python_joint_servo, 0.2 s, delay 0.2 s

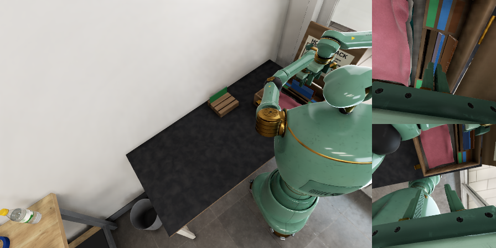R joints 129 7 -86 100 -94 112 13, 331 36 393, 0 -1 -100, 71 -70 1, 44. L joints 77 -2 -69 52 102 -115 -48, 559 -8 110, -4 -4 -100, 71 -71 0, 5. Torso joints 332. Base. Camera -445 364 1203, 50 25 -83, 18 -97 -19
right.servo_j([2.253, 0.122, -1.504, 1.751, -1.644, 1.955, 0.223])
right.gripper.move(0.044)
left.servo_j([1.344, -0.039, -1.203, 0.905, 1.779, -2.001, -0.830])
left.gripper.move(0.005)
torso.move(0.332)
base.move(0.000, 0.000, 0.000)

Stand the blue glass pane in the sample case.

left.servo_j([1.328, -0.039, -1.227, 0.937, 1.734, -1.981, -0.807])
left.gripper.move(0.000)
